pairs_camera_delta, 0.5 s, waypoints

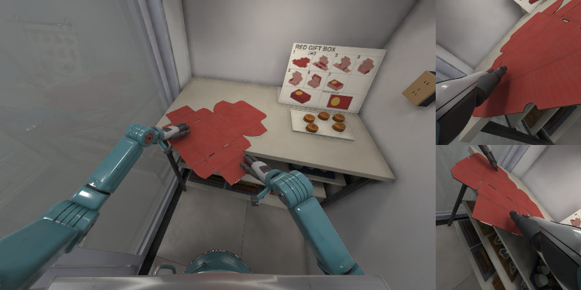R 142 139 566, -1 59 81, -18 -79 58, 28, tips 55 104 75, 27 144 97, 7 150 106. L -192 -5 689, 4 54 84, -37 79 -49, 30, tips 55 -104 75, 27 -143 97, 1 -154 101. Base. Head 0 50. Camera 1304, 0 -64 -77

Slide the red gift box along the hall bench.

R: position x=+1 y=+0 z=+3 rotation rx=-0.7 ry=+0.0 rz=-0.1 grip=+1 thumb thumb_x=+0 thumb_y=+0 thumb_z=+0 index index_x=+0 index_y=+1 index_z=+0 middle middle_x=-2 middle_y=+3 middle_z=-3 | L: position x=+0 y=+5 z=+5 rotation rx=-1.9 ry=-0.5 rz=+0.3 grip=-15 index index_x=+0 index_y=+0 index_z=+0 middle middle_x=+3 middle_y=+11 middle_z=+12 | base forward=-3 left=+0 turn_left=+0.0
